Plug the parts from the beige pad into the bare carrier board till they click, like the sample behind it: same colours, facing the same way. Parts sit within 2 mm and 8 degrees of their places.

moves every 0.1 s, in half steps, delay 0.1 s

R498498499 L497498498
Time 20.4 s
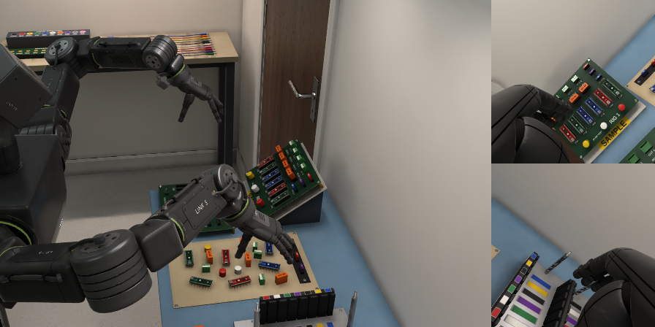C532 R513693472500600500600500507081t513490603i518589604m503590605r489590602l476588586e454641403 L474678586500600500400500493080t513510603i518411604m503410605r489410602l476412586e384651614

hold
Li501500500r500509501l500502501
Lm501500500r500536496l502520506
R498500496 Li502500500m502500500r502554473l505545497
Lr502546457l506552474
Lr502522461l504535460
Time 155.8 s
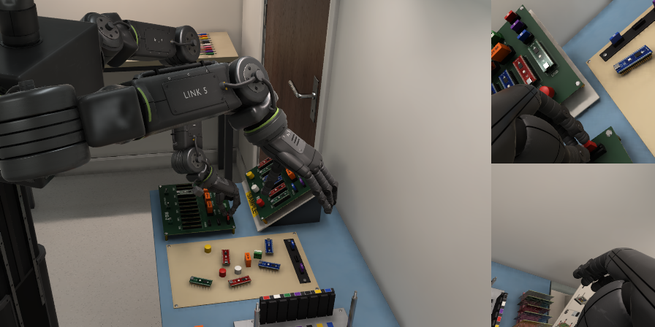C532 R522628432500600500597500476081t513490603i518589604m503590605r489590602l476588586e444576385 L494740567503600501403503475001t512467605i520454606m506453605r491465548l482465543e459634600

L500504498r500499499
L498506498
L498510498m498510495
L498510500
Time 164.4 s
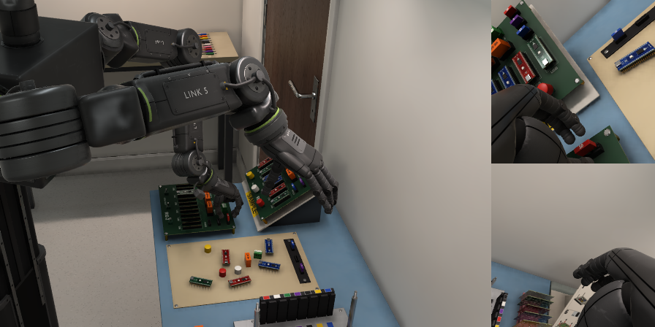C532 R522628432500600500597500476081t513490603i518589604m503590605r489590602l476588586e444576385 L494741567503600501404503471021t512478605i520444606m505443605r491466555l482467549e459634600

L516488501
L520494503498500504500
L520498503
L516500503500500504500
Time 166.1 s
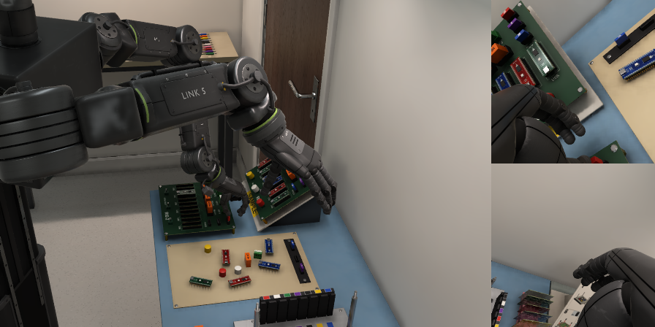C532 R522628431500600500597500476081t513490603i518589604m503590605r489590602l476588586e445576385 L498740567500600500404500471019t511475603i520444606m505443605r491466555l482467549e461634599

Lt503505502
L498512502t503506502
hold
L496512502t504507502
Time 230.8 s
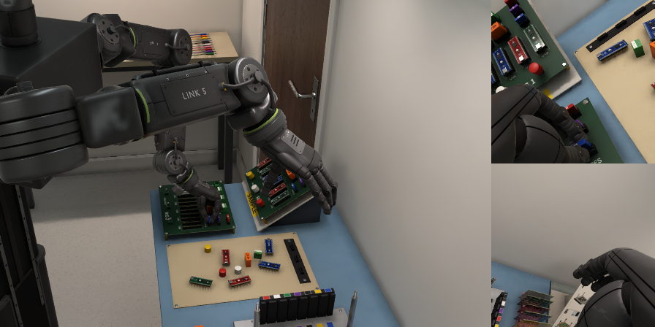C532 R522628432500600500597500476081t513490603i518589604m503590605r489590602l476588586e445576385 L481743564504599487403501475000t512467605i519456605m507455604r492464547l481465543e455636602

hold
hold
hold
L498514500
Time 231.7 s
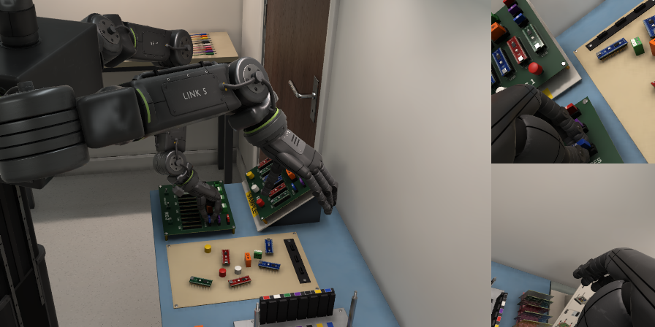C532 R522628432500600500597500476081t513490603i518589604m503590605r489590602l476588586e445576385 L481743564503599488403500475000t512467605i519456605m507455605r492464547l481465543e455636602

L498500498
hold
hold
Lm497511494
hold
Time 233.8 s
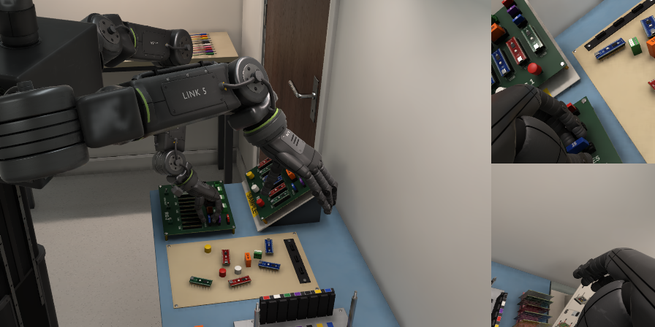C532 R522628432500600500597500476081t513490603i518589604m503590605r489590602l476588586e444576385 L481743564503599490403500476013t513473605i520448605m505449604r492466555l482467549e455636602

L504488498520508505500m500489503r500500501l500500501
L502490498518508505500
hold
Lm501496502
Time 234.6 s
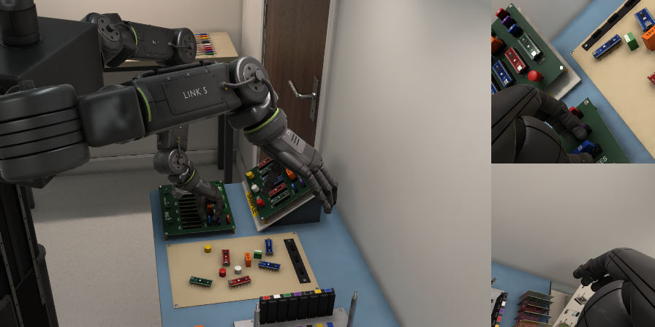C532 R522628432500600500597500476081t513490603i518589604m503590605r489590602l476588586e444576385 L481741564500600500402500480015t513473605i520448605m505443607r492466556l482467550e457635601

Lm500501500
Lm500501500
Lm500502500
Lt500498500i500502500m500503499
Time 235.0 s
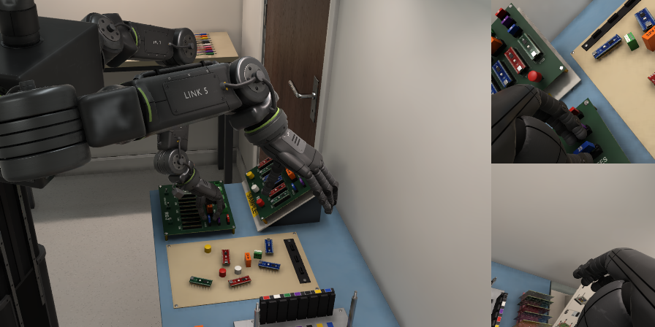C532 R522628432500600500597500476081t513490603i518589604m503590605r489590602l476588586e444576385 L481741564500600500402500480015t513473605i520448605m505445606r492466556l482467550e457635601

Lt500495500i500505500m500507499
L498498498500502500500m500507499
Lt500495500i500505500m500506500
Lt500495500i500505500m500506500
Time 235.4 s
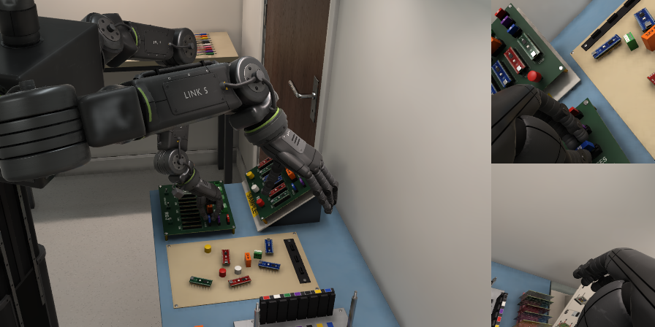C532 R522628432500600500597500476081t513490603i518589604m503590605r489590602l476588586e444576385 L481741564500600500402500481004t513469605i520452605m505452606r492466556l482467550e457635601

L498498500t500495500i500505500m500506500
Lt500497499i500502499m500502499
Lt501487495i498505498m499505497r500500498l500500499
Lt502479490i497508495m499508494l501500498
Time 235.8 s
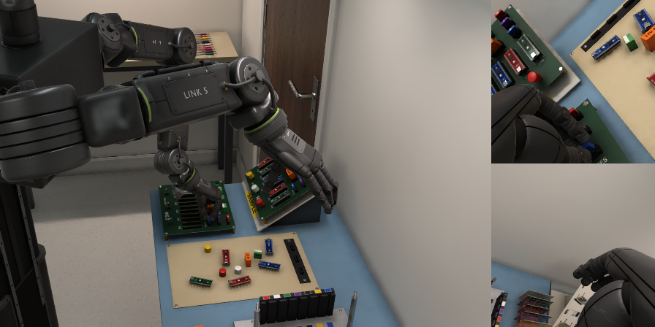C532 R522628432500600500597500476081t513490603i518589604m503590605r489590602l476588586e444576385 L481741564500600500402500481002t513468605i520454606m505454606r492466555l482467550e457635601

Lt503476489i497511495m499510494r500500497
Li498512495m499512494l501500498
Lr500500498l500500498
L496504500r500500498l500500498
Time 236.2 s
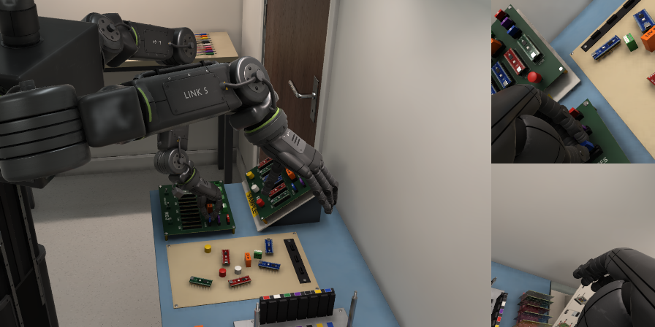C532 R522628432500600500597500476081t513490603i518589604m503590605r489590602l476588586e444576385 L481741564500600500402500481000t513466604i520454605m504454605r492466552l483467547e457635601

L496508500r500500498l500500498
L496510500
L496512502r500500498l500499498
L496514502
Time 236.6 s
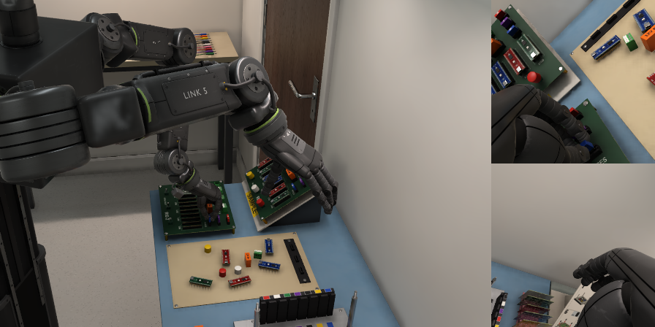C532 R522628432500600500597500476081t513490603i518589604m503590605r489590602l476588586e444576385 L481741564500600500402500481000t513466604i521454605m504454605r492466551l482467546e457635601

L496516502
L496518502i497512495r500499498l500499498
L496518502
hold
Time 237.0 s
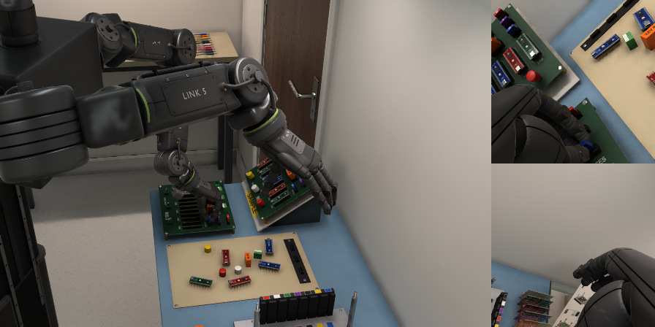C532 R522628432500600500597500476081t513490603i518589604m503590605r489590602l476588586e445576385 L481742564500600500402500481000t513466604i521455605m504454605r492465548l482465543e457636601

hold
Li496511495r499499499
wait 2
L496510502
L496506500
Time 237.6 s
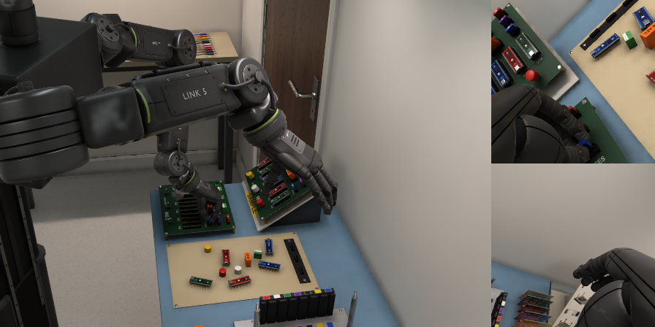C532 R522628432500600500597500476081t513490603i518589604m503590605r489590602l476588586e445576385 L481742564500600500402500481000t513466604i521455605m504455605r491464547l482465543e457636601

L496504500
L496502500
L496500500
L496498500
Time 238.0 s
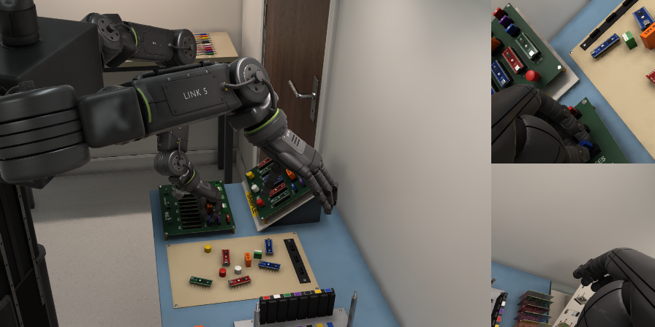C532 R522628432500600500597500476081t513490603i518589604m503590605r489590602l476588586e444576385 L481742564500600500402500481000t513466604i521454605m504454605r491464547l482465543e457635601

hold
hold
hold
Lt501488496i498506498m501506497
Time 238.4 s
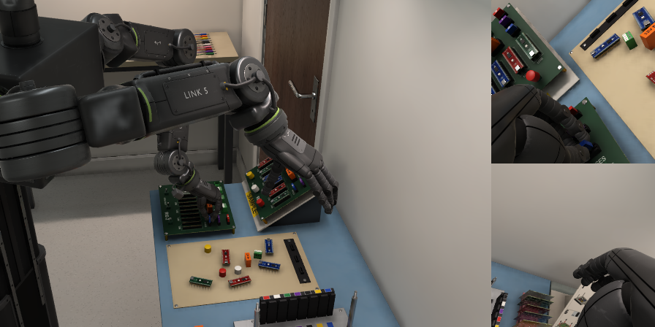C532 R522628432500600500597500476081t513490603i518589604m503590605r489590602l476588586e444576385 L481742564500600500402500481000t513466604i521454605m504454606r491464547l482465543e457635601

Lt500501500i500501500m500501500
Li500499500m500499500
Lt500501500i500498500m499498500
Lt500501500i500497500m499497500
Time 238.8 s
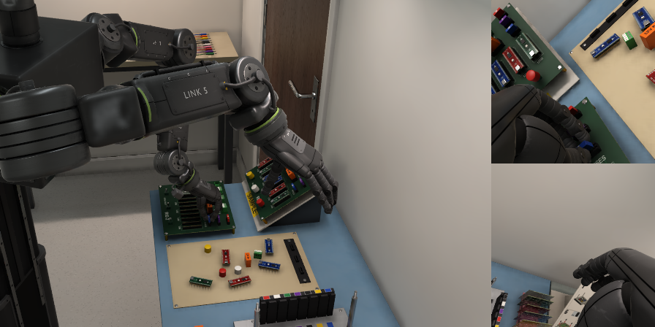C532 R522628432500600500597500476081t513490603i518589604m503590605r489590602l476588586e444576385 L481742564500600500402500481003t513469605i521453606m504453606r491464547l482465543e457635601

Lt500502500i500497500m499497500
Lt500505500i500496500m500496500r500500502l500500502
Lt500504500m501497500r500501503l500501502
Lm502498500r500502504l500502505
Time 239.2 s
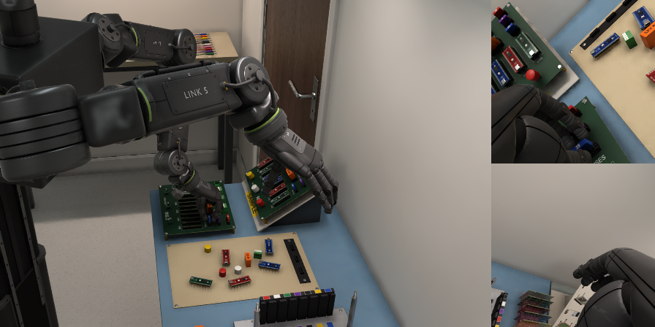C532 R522628432500600500597500476081t513490603i518589604m503590605r489590602l476588586e444576385 L481742564500600500402500481011t513472605i521449606m503449606r491465549l482465544e457635601

Li499499500r500501505l500501503
Lr500500503
Lm501499499r500500502l501500501
L500496498500498498500r500500502l501500501
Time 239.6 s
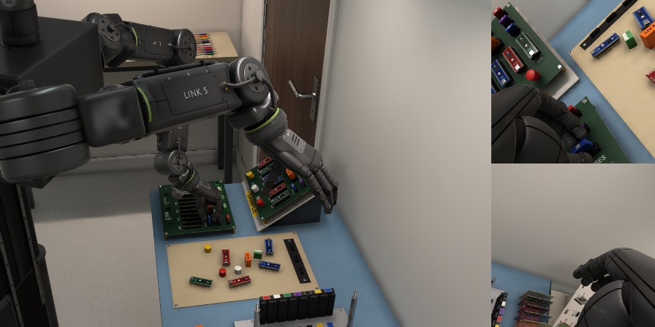C532 R522628432500600500597500476081t513490603i518589604m503590605r489590602l476588586e444576385 L481742564500600500402500481012t513473605i520448606m505448605r491466553l482467547e457635601

L500490498500494498500
L500486498500492500500r500500502l500500501
L500482498500490500500l500500501
L500484498500490500500l500500501
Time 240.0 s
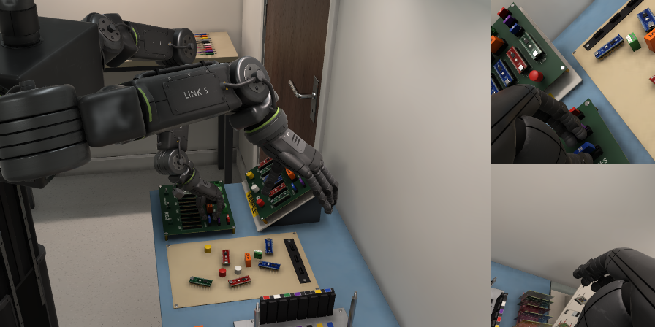C532 R522628432500600500597500476081t513490603i518589604m503590605r489590602l476588586e444576385 L482740564500600500403500478013t513473605i520448606m506448605r492466555l482467549e456635601

Ll500500501
hold
L498498500
hold
Ll501500501
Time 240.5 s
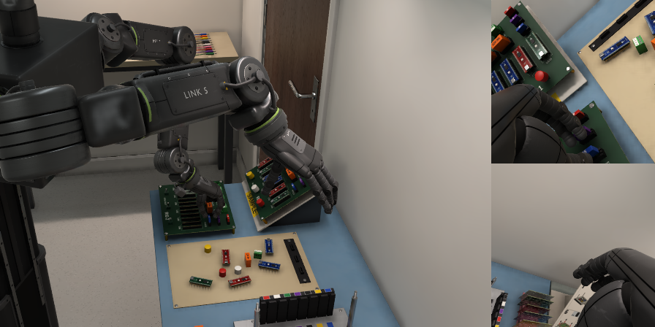C532 R522628432500600500597500476081t513490603i518589604m503590605r489590602l476588586e444576385 L482739564500600500403500474013t513473605i520448606m506448605r492466555l482467550e456634601

Lt500496500i500504500m500502501
Lt500494500i500506500m500504501
Li500506500
Lt500494500i500507500m500506500
Lt500495500i500506500m500506500
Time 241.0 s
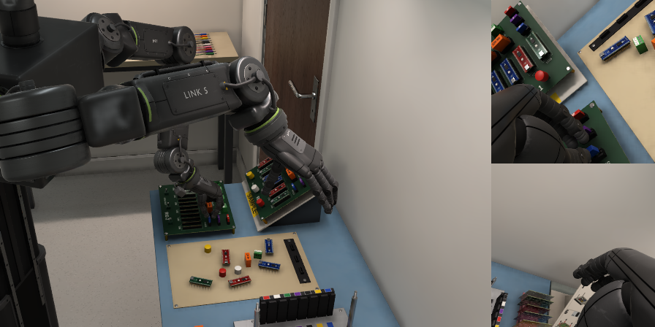C532 R522628432500600500597500476081t513490603i518589604m503590605r489590602l476588586e444576385 L482739564500600500403500474002t513468605i520454606m506452606r492466555l482467550e456634601

Lt500495499m500506499
Lt500495499i499504499m500503499
Lt501491497i499505498m499504498r500500498l500500498
Lt501495499i499503499m499502499
Lr500500497l500500498
Lt501496499l500500498
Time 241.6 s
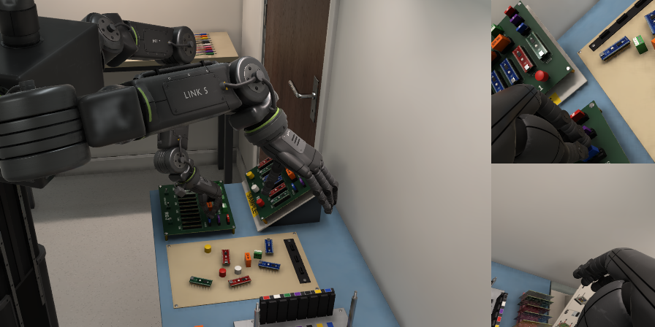C532 R522628432500600500597500476081t513490603i518589604m503590605r489590602l476588586e444576385 L482739564500600500403500475000t512464605i520457606m505456605r492466553l482467548e456634601

hold
hold
Lt501497499l500500501
Lr500500501
hold
Lt501496499
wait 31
L498500498
L498502498
L498506500
L498508500
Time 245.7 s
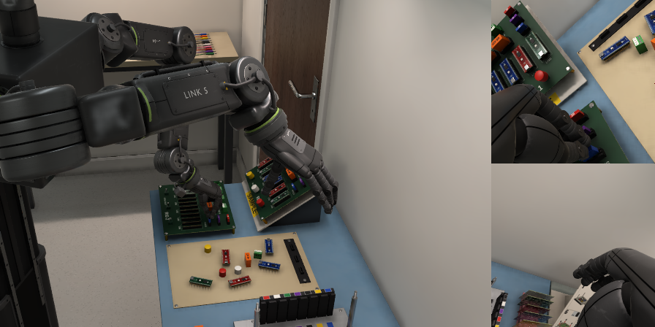C532 R522628432500600500597500476081t513490603i518589604m503590605r489590602l476588586e444576385 L482739564500600500403500475000t512464605i520457606m505457605r492466553l482467548e456634601

L498510502t501492497i499506498m500504498
L498512502r500499499l501500499
L498514504
L498516504t501495498i499503499m500502499
